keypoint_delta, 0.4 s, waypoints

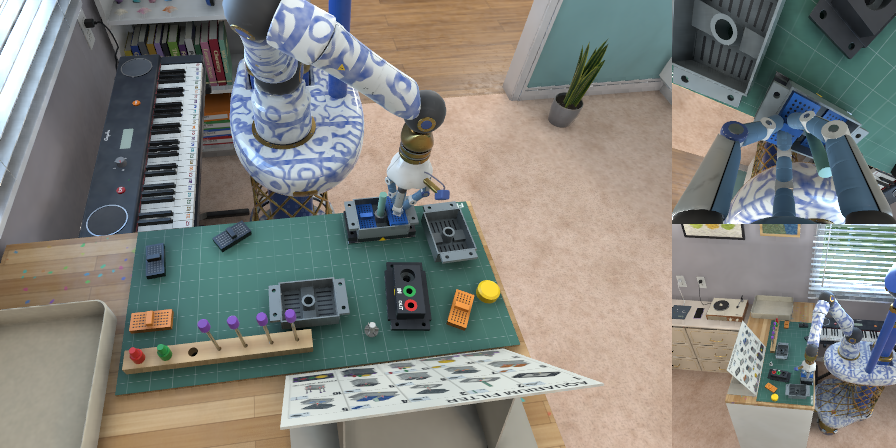R 157 791 635, -3 100 -3, -99 -3 -11, 7, tips 0 -9 146, 12 6 146, -11 6 146. Base. Camera 873, 2 81 59, 100 -2 0

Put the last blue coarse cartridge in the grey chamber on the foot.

R500499499506501501496500500t500491498i500500501m501499501 B500500500
